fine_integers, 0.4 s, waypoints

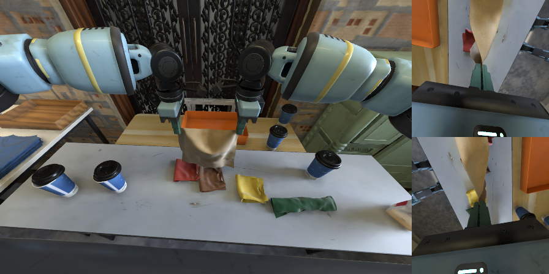R 503 -89 326, 0 1 -100, 100 -1 0, 2. L 501 119 319, 0 1 -100, -100 1 0, 2. Base. Head 3 45. Camera 162 4 630, 71 4 -71, 5 -100 0
50286,-8911,32619,-22223,-22103,-30,177,50148,11866,31864,-22073,22267,70,170,0,0,0,534,7863

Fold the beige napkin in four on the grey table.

50233,-8880,32631,-22238,-22109,-29,460,50092,11876,31855,-22064,22263,38,29,-5656,5819,0,539,7863
